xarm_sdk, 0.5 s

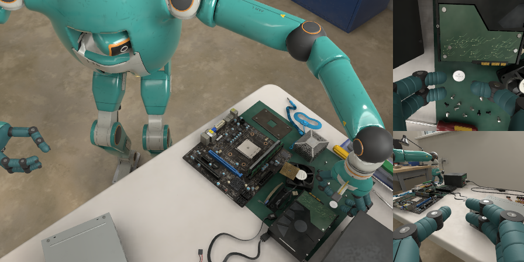R 528 -45 181, 23 97 -9, 97 -23 0, 20, tips 0 -19 146, 12 18 146, -12 18 147. L 497 644 29, 1 0 -100, -65 -76 -1, 29, tips 0 24 129, 12 -23 131, -12 -23 131. Camera 930 336 835, -61 -5 -79, -9 100 0
right.set_servo_cartesian([527.9, -45.1, 181.0, 177.3, -85.1, 79.2])
right.set_gripper_position(134)
right.move_thumb(0.0, -19.3, 146.0)
right.move_index(11.5, 17.9, 146.5)
right.move_middle(-11.5, 17.6, 146.9)
left.set_servo_cartesian([497.4, 643.9, 29.0, -179.6, -0.4, -40.8])
left.set_gripper_position(197)
left.move_thumb(0.0, 23.8, 129.3)
left.move_index(11.5, -22.5, 130.5)
left.move_middle(-11.5, -22.5, 130.6)

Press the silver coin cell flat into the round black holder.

right.set_gripper_position(136)
right.move_thumb(0.0, -19.1, 146.0)
right.move_index(11.5, 18.4, 146.5)
right.move_middle(-11.5, 17.7, 146.8)
left.set_servo_cartesian([497.2, 643.7, 8.0, -180.0, -0.7, -40.8])
left.set_gripper_position(198)
left.move_thumb(0.0, 23.9, 129.4)
left.move_index(11.5, -22.6, 130.4)
left.move_middle(-11.5, -22.6, 130.5)
